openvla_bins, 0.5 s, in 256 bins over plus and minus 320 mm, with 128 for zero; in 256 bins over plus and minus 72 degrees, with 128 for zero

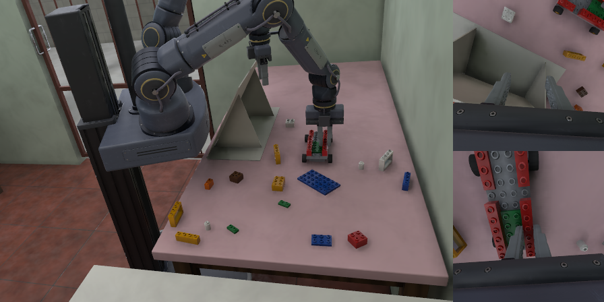R 314 -30 1203, 14 85 50, 96 0 -28, 15. L 125 -245 1277, 13 86 50, 10 49 -87, 53. Base. Camera 1417, -14 -85 -50

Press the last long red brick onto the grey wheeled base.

128 126 127 128 128 128 68 128 127 127 128 128 128 124 128 128 128
